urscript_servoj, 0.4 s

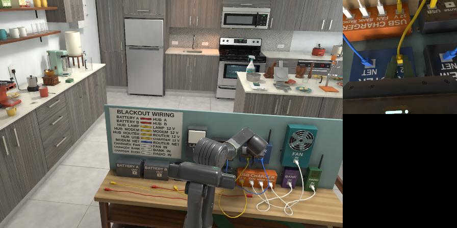R joints 31 19 75 26 51 -41, 564 -278 209, 67 0 -74, 0 100 0, 12. Torso joints 313. Base. Camera -682 6 983, 91 10 -40, 12 -99 2
servoj([0.5336, 0.3325, 1.3038, 0.4556, 0.8966, -0.7071])
rq_move(228)
set_torso([0.313])
set_base([0.000, 0.000, 0.0000])

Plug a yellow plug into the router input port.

servoj([0.5319, 0.3346, 1.3021, 0.4574, 0.8921, -0.7064])
rq_move(197)
set_base([0.000, 0.000, -0.0001])
